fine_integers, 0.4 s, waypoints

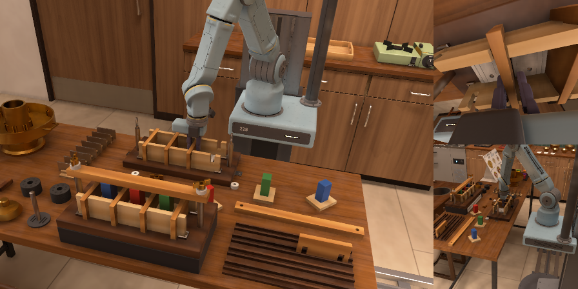R 415 -165 69, 0 0 -100, 0 -100 0, 18. Base. Camera 1417 124 704, -84 -19 -51, -24 97 5
41540,-16461,6877,-31399,57,17,1780,0,0,0

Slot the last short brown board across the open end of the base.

41584,-16376,8885,-31401,55,21,1780,2,15,1
